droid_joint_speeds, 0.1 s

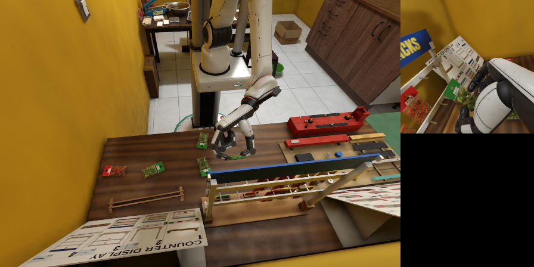R joints -14 20 131 91 -60 49, 658 -43 207, 80 -2 -59, 0 -100 4, 25, tips 24 34 154, 24 97 157, 9 64 89, -15 60 80, -31 59 73. Torso joints 573. Base. Camera 940 -200 743, -60 9 -79, 13 99 1

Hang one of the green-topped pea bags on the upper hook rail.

[0.15, 0.22, -0.31, -0.39, -0.03, 0.41, 0.93, 0.000, 0.000, 0.000, 0.000, 0.000, 0.000, 0.000, 0.000, 0.000, 0.000, 0.000, 0.000, 0.000, 0.000, 0.000, 0.000, 0.000, 0.000, 0.00]
